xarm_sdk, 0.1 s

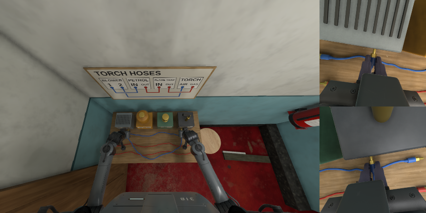R 342 -183 860, 29 6 -95, 1 -100 -6, 13. L 338 263 861, 30 -6 -95, 1 -100 7, 13. Base. Head 0 69. Camera 216 0 1757, 36 0 -93, 0 -100 0
right.set_servo_cartesian([342.1, -183.2, 859.6, -176.1, -16.9, -0.6])
right.set_gripper_position(116)
left.set_servo_cartesian([337.5, 262.6, 861.2, 175.8, -17.3, 1.7])
left.set_gripper_position(115)
base.move(0.0, 0.0, 0.0)
head.move(-0.1, 68.6)

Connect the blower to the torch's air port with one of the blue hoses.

right.set_servo_cartesian([350.1, -183.0, 860.1, -176.1, -16.9, -0.6])
right.set_gripper_position(3)
left.set_servo_cartesian([346.0, 262.3, 861.7, 175.8, -17.3, 1.7])
left.set_gripper_position(2)
base.move(-0.2, -0.1, 0.0)
